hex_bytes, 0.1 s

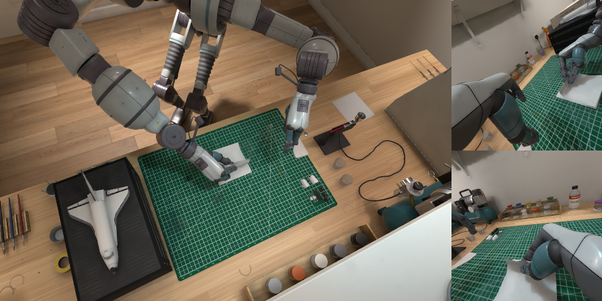R 80 863 349, 66 70 26, 38 -2 -92, 0, tips 22 46 154, 25 63 155, 9 56 79. L 267 783 433, -3 98 -20, 13 20 97, 51, tips 22 -9 153, 21 -106 155, 8 -55 93. Camera 904, 6 90 43, 100 -7 0

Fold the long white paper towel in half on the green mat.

7F080E8108067FC806FFF800800800800800800800800800800800800800800800935800800800800800800800800800
